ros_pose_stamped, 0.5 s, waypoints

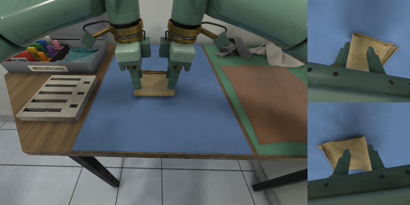R 605 -49 57, 3 10 -99, -100 1 -3, 39. L 604 46 59, 3 -7 -100, 100 1 3, 39. Base. Head 0 49. Camera 307 0 296, 66 0 -75, 0 -100 0
right_pose: {position: {x: 0.6052, y: -0.0493, z: 0.0570}, orientation: {x: -0.703, y: 0.709, z: 0.025, w: 0.044}}
right_gripper: {position: 0.0389}
left_pose: {position: {x: 0.6039, y: 0.0457, z: 0.0588}, orientation: {x: 0.702, y: 0.711, z: -0.015, w: 0.038}}
left_gripper: {position: 0.0386}
base: {forward: 0.0000, left: 0.0000, turn_left: 0.000}
head: {pan: 0.000, tilt: 0.850}

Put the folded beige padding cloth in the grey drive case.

right_pose: {position: {x: 0.5966, y: -0.0486, z: 0.0176}, orientation: {x: -0.701, y: 0.711, z: 0.015, w: 0.051}}
left_pose: {position: {x: 0.5963, y: 0.0462, z: 0.0183}, orientation: {x: 0.703, y: 0.710, z: -0.003, w: 0.044}}
